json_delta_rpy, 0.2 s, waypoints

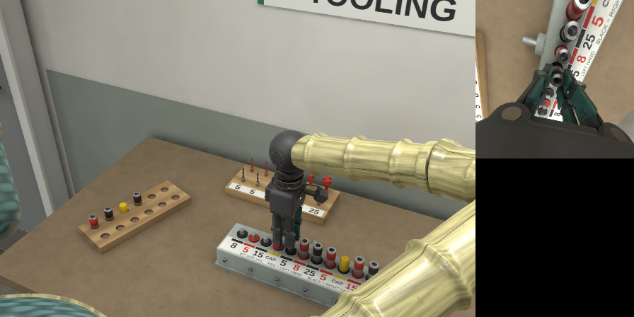R 640 -388 106, -1 0 -100, -86 52 1, 20. Base. Camera -268 -241 942, 83 -4 -56, -5 -100 -2

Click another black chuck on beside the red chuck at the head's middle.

{"arm": {"position": {"x": 0.2, "y": -0.7, "z": -13.5}, "rotation": {"roll": 0.1, "pitch": -0.1, "yaw": 0.0}, "grip": 0.00}}
